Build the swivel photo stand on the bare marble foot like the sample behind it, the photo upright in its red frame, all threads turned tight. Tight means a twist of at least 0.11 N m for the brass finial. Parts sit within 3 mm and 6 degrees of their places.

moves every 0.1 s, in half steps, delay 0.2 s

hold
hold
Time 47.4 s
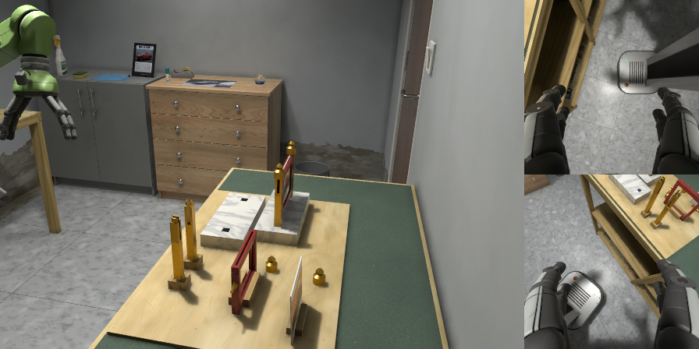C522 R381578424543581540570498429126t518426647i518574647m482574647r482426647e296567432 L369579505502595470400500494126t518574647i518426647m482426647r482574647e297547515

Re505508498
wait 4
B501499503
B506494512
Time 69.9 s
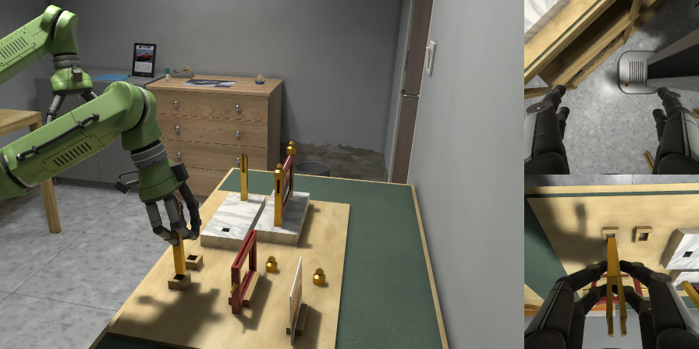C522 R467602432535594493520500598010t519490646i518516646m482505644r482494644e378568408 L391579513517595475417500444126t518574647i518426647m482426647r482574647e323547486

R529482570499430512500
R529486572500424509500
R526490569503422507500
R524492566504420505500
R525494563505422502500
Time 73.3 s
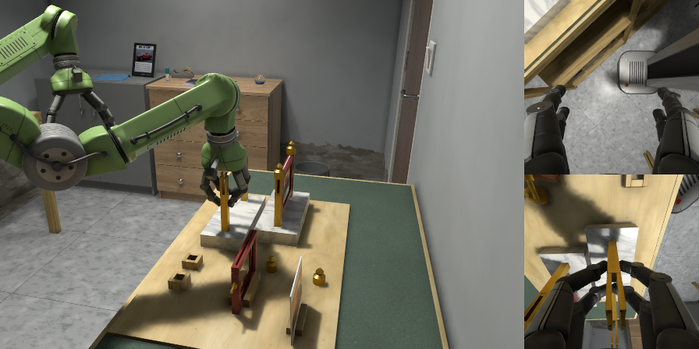C522 R483606478505597526402499521010t519490646i518516646m482505644r482494644e414563426 L391579513517595475417500444126t518574647i518426647m482426647r482574647e323548486

R497508499
R497506499
R497504499
hold
hold
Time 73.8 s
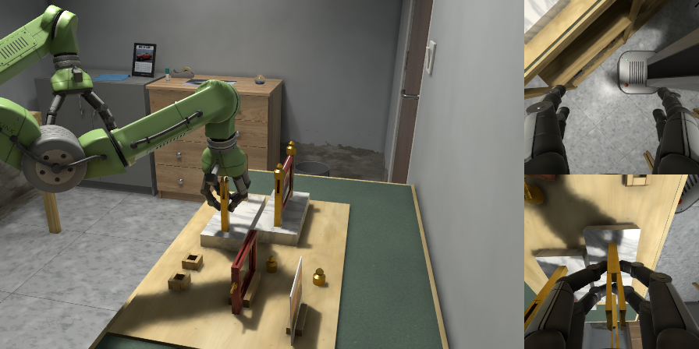C522 R483608478505597526402499521010t519490646i518516646m482505644r482494644e414564426 L391579513517595475417500444126t518574647i518426647m482426647r482574647e323548486

R497502499t500509497i500486495m500490496r500510496
Rt500501500i500499500m500499500r500501500
Rt500499500i500501500m500501500r500499500
Rt500499500i500501500r500499500
Rt500498499i500502499m500502499r500498499
Rt500498499m500502499r500498499
Rt500493500i500507500m500509501r500491501
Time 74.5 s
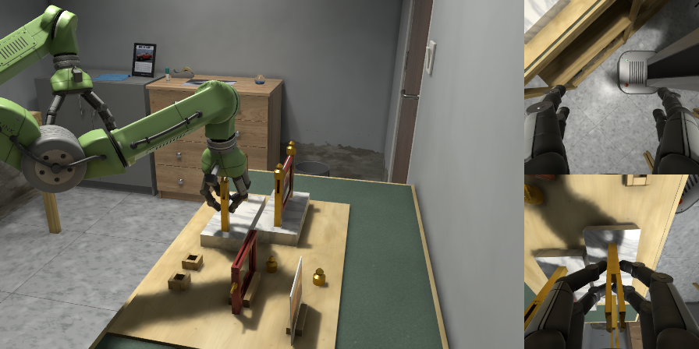C522 R483609478505597526402499521014t519488647i518518647m482507645r482493645e414564426 L391579513517595475417500444126t518574647i518426647m482426647r482574647e323548486

Ri500505501m500510502r500490502
R499498498i500503501m500509502r500491502
Ri500499500m500506501
Ri500497500r500497501
hold
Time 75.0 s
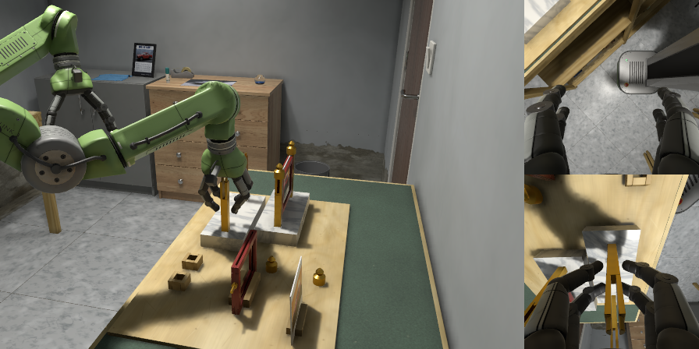C522 R483609478505597526402499521027t519481647i518523647m482516646r482483646e414564426 L391579513517595475417500444126t518574647i518426647m482426647r482574647e323548486

hold
R494488481t500496500i500502500m500504500r500496500
R489476459i500503500
R487466440
R488460427498500496500t500499500i500501500
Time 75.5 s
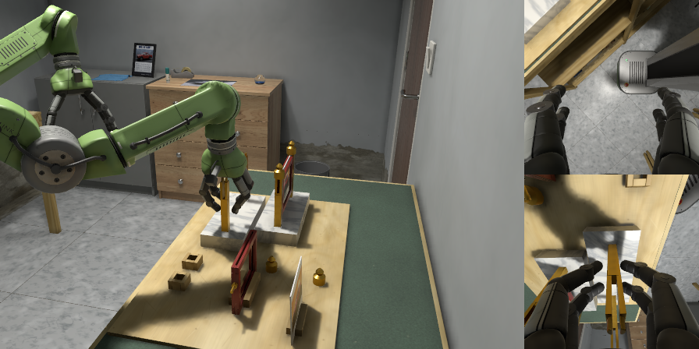C522 R483608477505597526402499521025t519479647i518521647m482520646r482480647e413564425 L391579513517595475417500444126t518574647i518426647m482426647r482574647e323548486

R494456415493502488500
R504458404484504479500t500501500
R521464399480504469500
R539470395477504468500
R553478396480504474500
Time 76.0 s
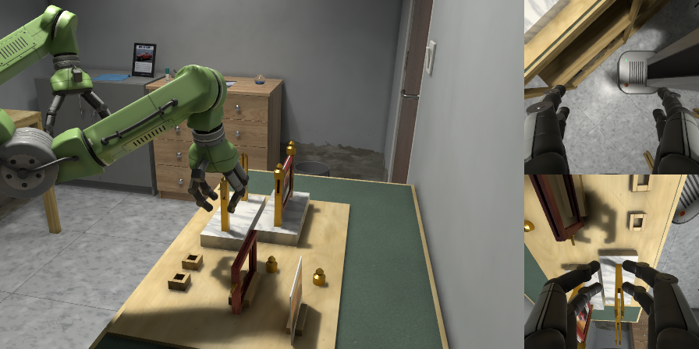C522 R482598457514597521403509523031t519477647i518523647m482523646r482477647e405563419 L391579513517595475417500444126t518574647i518426647m482426647r482574647e323547486

R564482398483504481500
R572488401486504497500
R577494403489502514500
R583498405492500527500
R584502408494500536500
